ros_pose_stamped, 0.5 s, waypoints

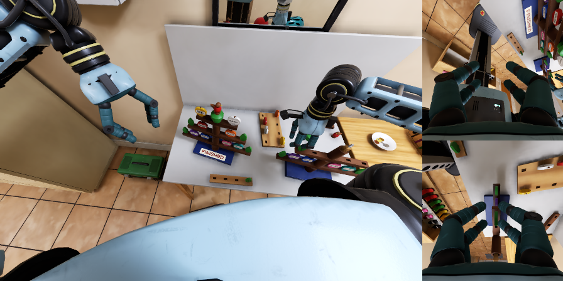R 283 -374 230, -11 -8 -99, 87 -49 -6, 19, tips 19 -18 131, 19 17 131, -19 17 131, -19 -18 131. L 342 97 390, -37 -20 -91, 48 -88 0, 43, tips 19 29 131, 19 -30 131, -19 -30 131, -19 29 131. Base. Head -14 60. Camera 117 -17 661, 48 -12 -87, -24 -97 0
right_pose: {position: {x: 0.2830, y: -0.3742, z: 0.2301}, orientation: {x: 0.862, y: 0.503, z: -0.065, w: 0.006}}
right_gripper: {position: 0.0193}
right_thumb: {thumb_x: 0.0186, thumb_y: -0.0181, thumb_z: 0.1312}
right_index: {index_x: 0.0186, index_y: 0.0173, index_z: 0.1309}
right_middle: {middle_x: -0.0186, middle_y: 0.0175, middle_z: 0.1310}
right_ring: {ring_x: -0.0186, ring_y: -0.0178, ring_z: 0.1312}
left_pose: {position: {x: 0.3424, y: 0.0968, z: 0.3900}, orientation: {x: 0.945, y: 0.244, z: -0.211, w: 0.053}}
left_gripper: {position: 0.0427}
left_thumb: {thumb_x: 0.0186, thumb_y: 0.0293, thumb_z: 0.1310}
left_index: {index_x: 0.0186, index_y: -0.0296, index_z: 0.1312}
left_middle: {middle_x: -0.0186, middle_y: -0.0297, middle_z: 0.1310}
left_ring: {ring_x: -0.0186, ring_y: 0.0291, ring_z: 0.1307}
base: {forward: 0.0000, left: 0.0000, turn_left: 0.000}
head: {pan: -0.243, tilt: 1.049}

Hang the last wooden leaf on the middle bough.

right_pose: {position: {x: 0.2372, y: -0.2311, z: 0.1631}, orientation: {x: 0.850, y: 0.479, z: -0.217, w: 0.015}}
right_gripper: {position: 0.0194}
right_thumb: {thumb_x: 0.0186, thumb_y: -0.0182, thumb_z: 0.1311}
right_index: {index_x: 0.0186, index_y: 0.0171, index_z: 0.1316}
right_middle: {middle_x: -0.0186, middle_y: 0.0182, middle_z: 0.1310}
right_ring: {ring_x: -0.0186, ring_y: -0.0173, ring_z: 0.1313}
left_pose: {position: {x: 0.3430, y: 0.0969, z: 0.3899}, orientation: {x: 0.945, y: 0.244, z: -0.211, w: 0.054}}
left_gripper: {position: 0.0429}
left_index: {index_x: 0.0186, index_y: -0.0297, index_z: 0.1311}
left_middle: {middle_x: -0.0186, middle_y: -0.0292, middle_z: 0.1314}
left_ring: {ring_x: -0.0186, ring_y: 0.0288, ring_z: 0.1307}
